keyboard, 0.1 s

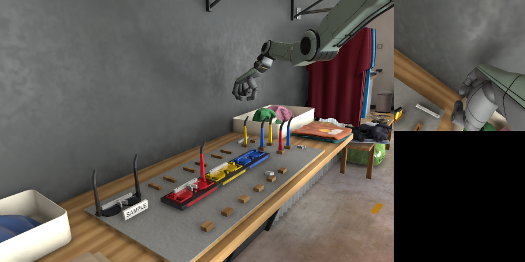R 219 235 1380, 0 100 0, -76 0 64, 8, tips 22 37 128, 24 76 130, 7 52 89, -13 49 80. Base. Camera 436, -1 26 97, 100 5 0

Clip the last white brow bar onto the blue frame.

-
